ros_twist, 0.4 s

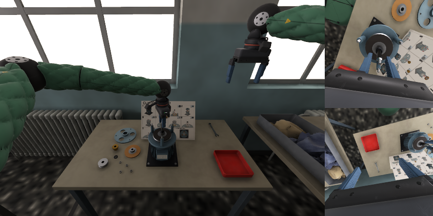R 663 -345 541, 0 0 -100, 0 100 0, 110. L 721 -2 267, 0 0 -100, 95 32 0, 38. Base. Head 0 30. Camera 154 -4 704, 86 0 -51, 0 -100 0

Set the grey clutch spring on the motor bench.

right_twist: {linear: {x: -0.001, y: -0.001, z: 0.000}, angular: {x: 0.00, y: 0.00, z: 0.00}}
right_gripper: {position: 0.110}
left_twist: {linear: {x: 0.000, y: -0.001, z: -0.111}, angular: {x: 0.00, y: 0.00, z: 0.00}}
left_gripper: {position: 0.038}
cmd_vel: {linear: {x: 0.000, y: 0.000}, angular: {z: 0.000}}
head: {pan: 0.00, tilt: 0.00}
